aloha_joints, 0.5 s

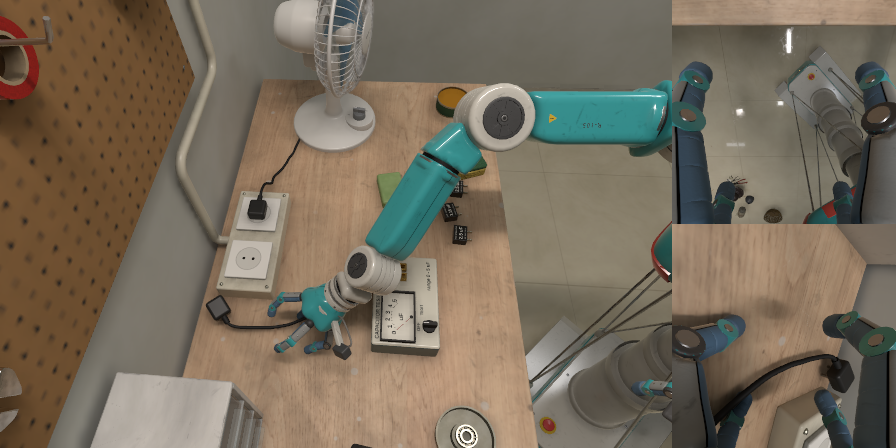R joints 86 62 -121 67 -120 26 -50, 661 -532 37, 65 -29 -70, 15 -86 49, 79, tips 0 -46 123, 46 0 123, 0 46 123, -48 0 123. L joints 110 20 -72 74 -72 96 -11, 416 -49 258, 0 0 -100, 0 -100 0, 126, tips 0 73 123, 73 0 123, 0 -73 123, -73 0 123. Torso joints 465. Camera 753 -241 814, -32 -45 -83, -77 64 -4
[1.928, 0.343, -1.248, 1.296, -1.251, 1.679, -0.187, 1.00, 0.000, 0.073, 0.123, 0.073, 0.000, 0.123, 0.000, -0.073, 0.123, -0.073, 0.000, 0.123, 1.508, 1.089, -2.106, 1.177, -2.103, 0.455, -0.876, 0.63, 0.000, -0.046, 0.123, 0.046, 0.000, 0.123, 0.000, 0.046, 0.123, -0.048, 0.000, 0.123, 0.465]

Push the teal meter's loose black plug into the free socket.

[1.927, 0.344, -1.249, 1.297, -1.251, 1.678, -0.187, 1.00, 0.000, 0.073, 0.123, 0.073, 0.000, 0.123, 0.000, -0.073, 0.123, -0.073, 0.000, 0.123, 1.548, 1.053, -2.118, 1.248, -2.156, 0.431, -0.870, 0.63, 0.000, -0.046, 0.123, 0.046, 0.000, 0.123, 0.000, 0.046, 0.123, -0.045, 0.000, 0.123, 0.466]
